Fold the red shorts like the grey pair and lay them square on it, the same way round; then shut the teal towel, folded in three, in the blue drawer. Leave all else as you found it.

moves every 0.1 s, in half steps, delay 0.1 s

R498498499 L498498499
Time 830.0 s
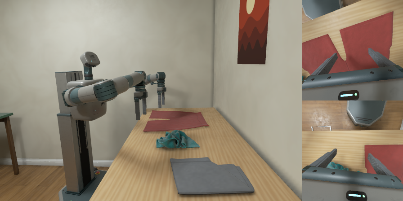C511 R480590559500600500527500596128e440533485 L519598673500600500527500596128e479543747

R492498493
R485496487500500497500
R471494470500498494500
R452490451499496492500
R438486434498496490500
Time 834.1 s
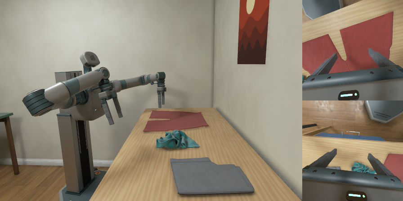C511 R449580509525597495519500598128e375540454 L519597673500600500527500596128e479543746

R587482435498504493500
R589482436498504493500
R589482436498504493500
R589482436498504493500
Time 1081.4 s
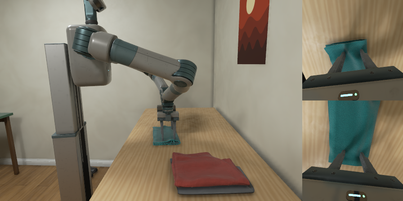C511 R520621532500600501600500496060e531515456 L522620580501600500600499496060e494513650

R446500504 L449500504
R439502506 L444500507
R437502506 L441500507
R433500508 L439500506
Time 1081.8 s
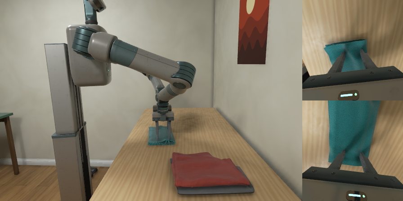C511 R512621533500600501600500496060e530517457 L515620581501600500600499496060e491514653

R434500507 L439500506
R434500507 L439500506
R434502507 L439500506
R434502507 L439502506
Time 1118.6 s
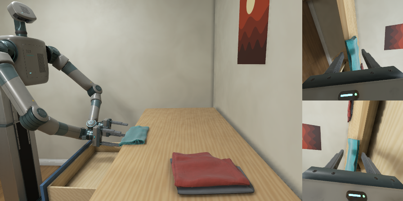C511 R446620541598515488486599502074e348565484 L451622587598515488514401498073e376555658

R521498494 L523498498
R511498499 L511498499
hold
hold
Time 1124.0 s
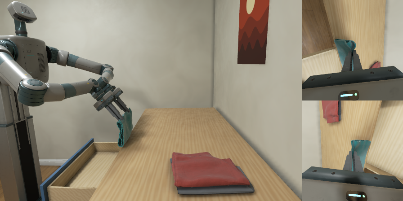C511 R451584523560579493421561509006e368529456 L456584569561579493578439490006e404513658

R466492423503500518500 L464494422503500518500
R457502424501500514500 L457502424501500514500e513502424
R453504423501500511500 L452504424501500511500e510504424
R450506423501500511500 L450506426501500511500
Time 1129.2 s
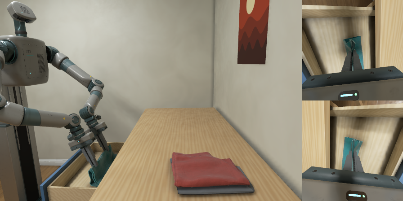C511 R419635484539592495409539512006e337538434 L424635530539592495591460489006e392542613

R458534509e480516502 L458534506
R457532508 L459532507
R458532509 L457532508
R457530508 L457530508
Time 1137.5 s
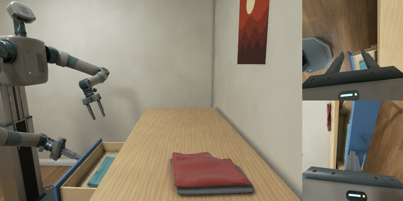C511 R393637510590543489457590505000e307565449 L399599597531595496594469488070e390520682

R569498490e542494507
R569498490
R569498490
R570498492
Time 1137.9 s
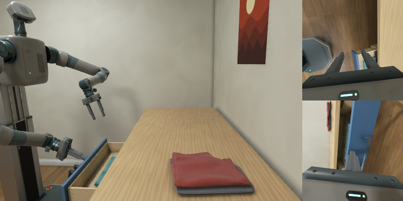C511 R402637509590543489457590505000e313564450 L399599597531595496594469488070e390520682

R570498492
R569498490
R569498490
R569498490e542494512
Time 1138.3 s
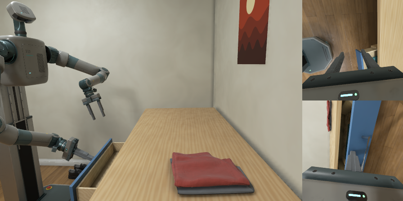C511 R412637508590543489458590505000e318564451 L399599597531595496594469488070e390520682

R569498490501500498500e542492512
R569498490e542492515
R566498491e538494517
R566498491e538496517
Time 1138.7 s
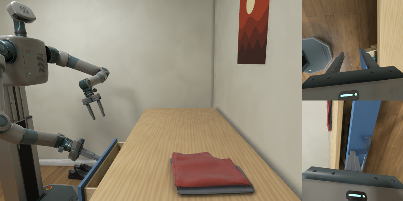C511 R421637507590543490458590505000e323563453 L399599597531595496594469488070e390520682

R560498491
R557498491
R552498492
R549498492
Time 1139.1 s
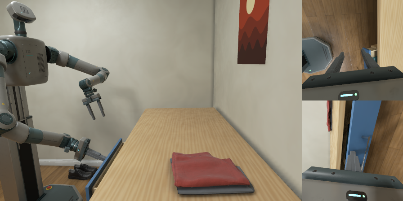C511 R430637506590542490458591505000e328562455 L399599597531595496594469488070e390520682

R543498492
R539498494
R534498495
R528498495
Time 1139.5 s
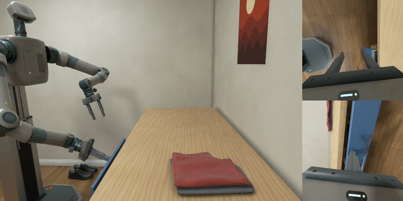C511 R435637505590543490458591505000e331562456 L399599597531595496594469488070e390520682

R524498494
R520498496
hold
hold
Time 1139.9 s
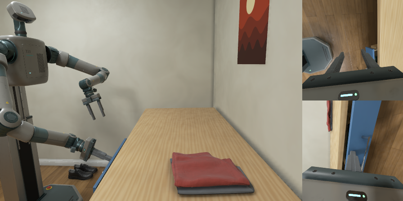C511 R437637505590542490458591505000e332562457 L399599597531595496594469488070e390520682

R514498496
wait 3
R517498496
R520498496
R525498495
R526498494
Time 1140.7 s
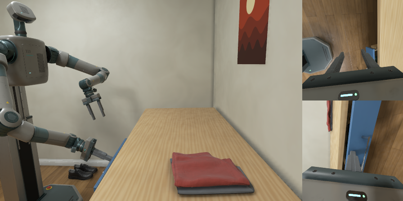C511 R438637505590542490458591505000e332562457 L399599597531595496594469488070e390520682

R528498495
R528498495
R528498495
R526498494
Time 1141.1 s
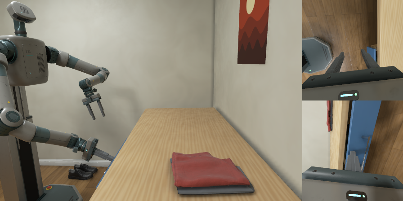C511 R441637505590542490458591505000e334562458 L399599597531595496594469488070e390520682

R526498494
R526498494
R526498494
R526498494
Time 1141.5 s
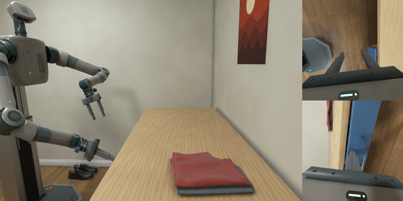C511 R443637505590542490458591505000e335561459 L399599597531595496594469488070e390520682

R528498495
R528498495e522494511
R525498495
R522498495
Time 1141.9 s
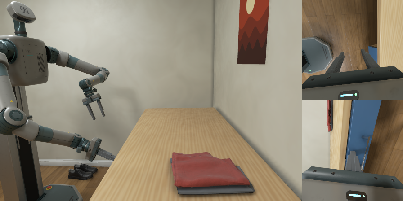C511 R446637504590542490458591505000e336561460 L399599597531595496594469488070e390520682

hold
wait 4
R514498496
R518498494
R521498494
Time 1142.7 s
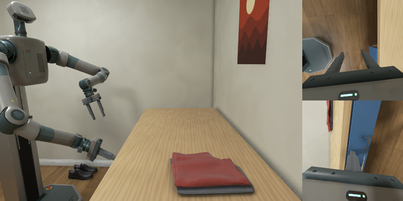C511 R447637504590542490458591505000e338560460 L399599597531595496594469488070e390520682

R522498495
R522498495
R525498495
R528498495
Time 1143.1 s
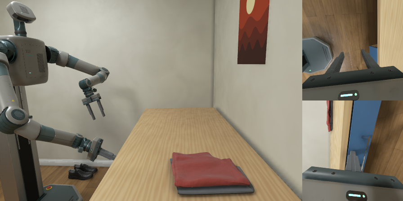C511 R448637504590542490458591505000e338560460 L398599597531595496594469488070e390520682

R501500498500500500500
hold
hold
hold
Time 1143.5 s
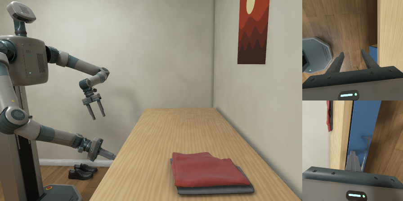C511 R448637504590542490458591505000e338561460 L399599597531595496594469488070e390520682

hold
hold
R490494499
R474488499
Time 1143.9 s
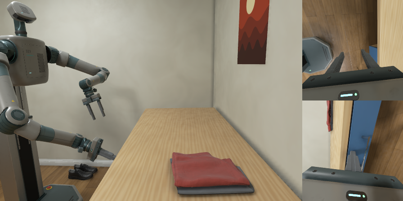C511 R448637504590542490458591505000e338561460 L399599597531595496594469488070e390520682

R455480501
R441474505
R435470505499502502500
R436470503e474492469
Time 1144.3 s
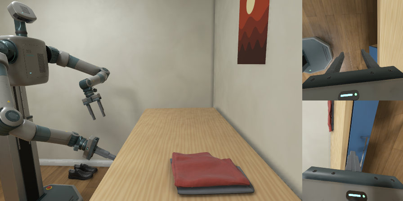C511 R441634504590543490458590505000e334560456 L399599597531595496594469488070e390520682

R444476504
R455480503500500500500
R472488502
R486492501
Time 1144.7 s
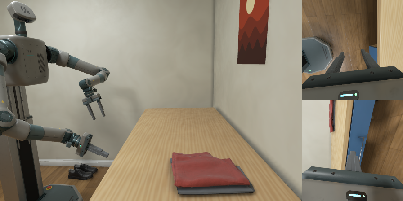C511 R432630505589544489457590505000e329559452 L399599597531595496594469488070e390520682

hold
hold
hold
R490492499502500501540
R477484499500500503540
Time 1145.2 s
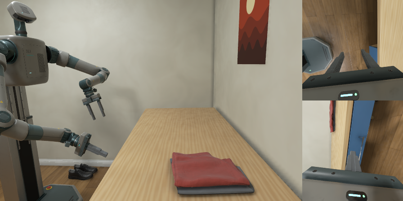C511 R431629505589544489457590505000e328559451 L399599597531595496594469488070e390520682

R460470497500500506540
R444460497500500506533
R434450497502500507500
R429446497502500507500e477474456
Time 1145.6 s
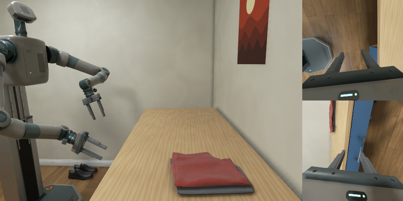C511 R425626505588546489454589505070e326557447 L399599597531595496594469488070e390520682

R430442495501500508500
R433442495501500508500
R434440494501500508500
R434438494502500510500
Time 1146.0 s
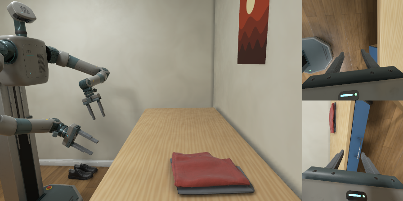C511 R414616504586550490450586506070e321553439 L399599597531595496594469488070e390520682

R437436493502500510500
R441438492501500508500
R453450494499500507500
R467464495499500504500
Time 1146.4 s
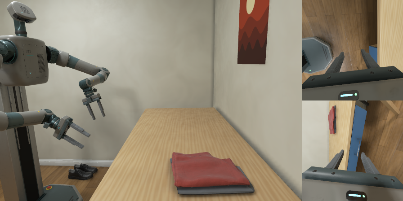C511 R403606503583556490445583507070e317548433 L399599597531595496594469488070e390520682

R481480497500500503500
hold
hold
hold
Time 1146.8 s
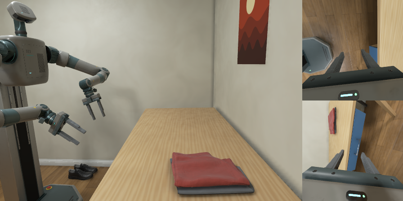C511 R399601502581558491443582507070e315546430 L399599597531595496594469488070e390520682

hold
hold
hold
hold
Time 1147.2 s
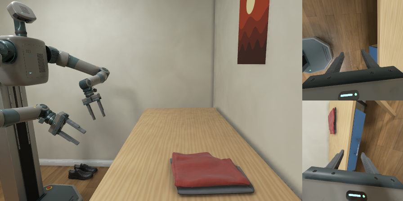C511 R399601502581557490443582507070e315546430 L399599597531595496594469488070e390520682

hold
hold
hold
hold
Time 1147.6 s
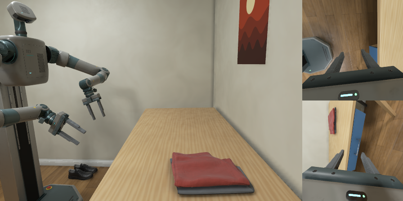C511 R399601502581557490443582507070e315546430 L399599597531595496594469488070e390520682

done
